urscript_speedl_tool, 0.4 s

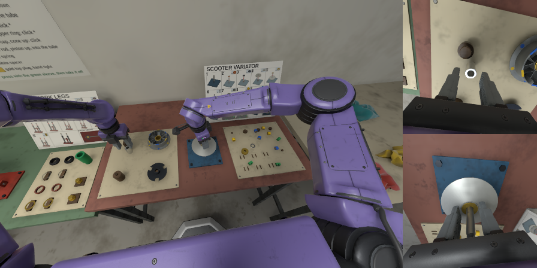R 10 523 352, 17 98 6, -38 1 92, 38. L -355 542 348, 0 100 -1, 99 1 14, 40. Base. Head -9 53. Camera 604, 0 79 61, 100 0 0

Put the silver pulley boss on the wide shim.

speedl(in_tool([-0.027, -0.001, -0.143, 0.00, 0.00, 0.00]), a=5) # right
rq_move(153) # right
speedl(in_tool([0.002, 0.001, 0.043, 0.00, 0.02, 0.00]), a=5) # left
rq_move(145) # left
set_base([0.000, 0.000, 0.000])
set_head([0.00, 0.00])
